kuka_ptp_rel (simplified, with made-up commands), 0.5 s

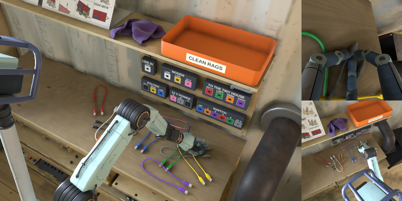R joints 8 49 95 -109 40 -147, 615 -252 16, 45 -69 -56, -63 -70 35, 10, tips 0 -14 145, 11 7 145, -9 7 144. Torso joints 283. Base. Camera -347 -514 1298, 61 37 -70, 51 -86 0

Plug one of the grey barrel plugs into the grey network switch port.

PTP_REL {A1 0.36, A2 0.51, A3 -1.34, A4 0.60, A5 -0.48, A6 -1.14}
GRIP(31.1)
SET_thumb({thumb_x 0.0, thumb_y -4.1, thumb_z 0.3})
SET_index({index_x 1.0, index_y 0.3, index_z 0.3})
SET_middle({middle_x -7.6, middle_y 2.9, middle_z 1.7})
